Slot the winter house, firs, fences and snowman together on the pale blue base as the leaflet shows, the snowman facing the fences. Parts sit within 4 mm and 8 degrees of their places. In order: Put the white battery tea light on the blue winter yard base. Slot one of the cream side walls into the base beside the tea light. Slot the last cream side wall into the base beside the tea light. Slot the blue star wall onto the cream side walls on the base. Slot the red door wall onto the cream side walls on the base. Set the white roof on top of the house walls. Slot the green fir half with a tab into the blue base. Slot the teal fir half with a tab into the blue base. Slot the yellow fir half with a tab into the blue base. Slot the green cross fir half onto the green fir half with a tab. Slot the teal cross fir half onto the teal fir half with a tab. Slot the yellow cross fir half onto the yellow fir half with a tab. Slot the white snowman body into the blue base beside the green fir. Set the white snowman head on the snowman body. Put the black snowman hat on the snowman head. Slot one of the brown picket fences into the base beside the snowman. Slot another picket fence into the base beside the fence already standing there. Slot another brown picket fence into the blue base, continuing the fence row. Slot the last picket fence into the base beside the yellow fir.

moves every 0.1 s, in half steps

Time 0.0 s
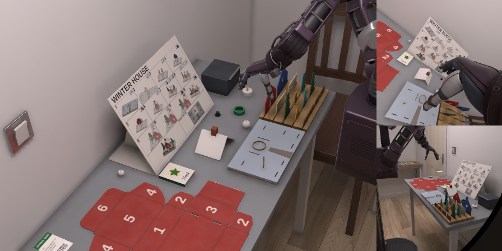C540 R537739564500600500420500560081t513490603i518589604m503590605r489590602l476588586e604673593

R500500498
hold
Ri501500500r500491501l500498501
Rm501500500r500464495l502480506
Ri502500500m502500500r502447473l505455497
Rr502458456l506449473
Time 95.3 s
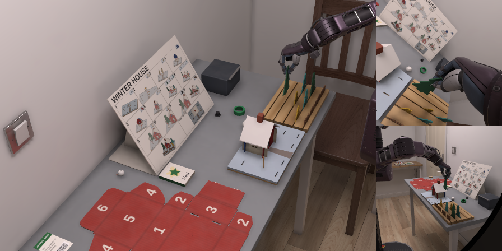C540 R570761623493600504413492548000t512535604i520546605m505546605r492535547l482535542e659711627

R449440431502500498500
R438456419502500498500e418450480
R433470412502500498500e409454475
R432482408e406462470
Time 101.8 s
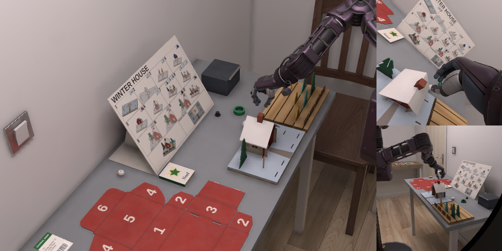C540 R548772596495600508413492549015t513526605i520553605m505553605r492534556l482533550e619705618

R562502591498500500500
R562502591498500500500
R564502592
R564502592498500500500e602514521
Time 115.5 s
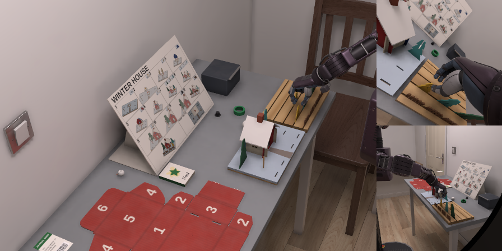C540 R582795623494600504413493549015t512526604i520553606m505553605r492534555l482533550e666730630

R500530498
R500540498500498500500
R500544498
R500536500
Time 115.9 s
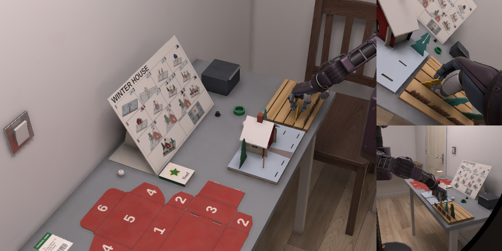C540 R582802623494600503413493548015t512526604i520553606m505553605r492534555l482533550e665733630

R498526498
R498516498
hold
hold
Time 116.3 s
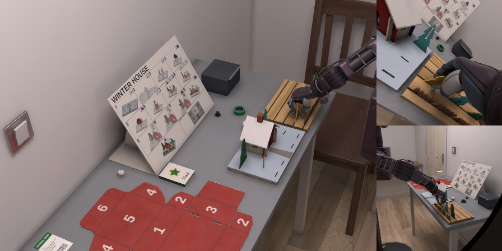C540 R582806623494600503413493548015t512526604i520553606m505553605r492534555l482533550e664735630

hold
Rt500505500i500494500m500495500
hold
Ri500493499m500495500
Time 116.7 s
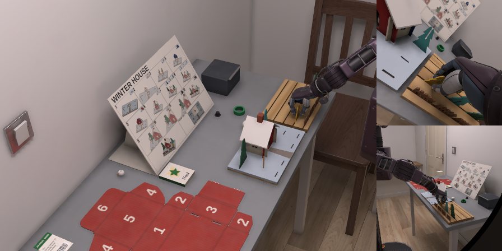C540 R582806623494600503413493548008t512529604i520549606m505549605r492534555l482533550e664735630

Rt500504500i500493499m500495500
Rt500504500m500495500
Rt500504500i500497500m500495500
Rt500503498i499499499m500499499
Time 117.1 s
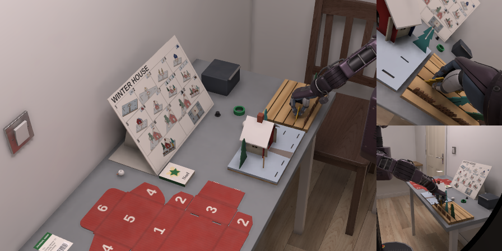C540 R582806623494600503413493548000t512531605i521544606m505544606r492534555l482533550e664735630

Rt501508497i498497498m500498498r500500498l500500498
Rt501512495i498495497m499496497
Rr500500498l501500498
Ri499494498r500500498l501501498
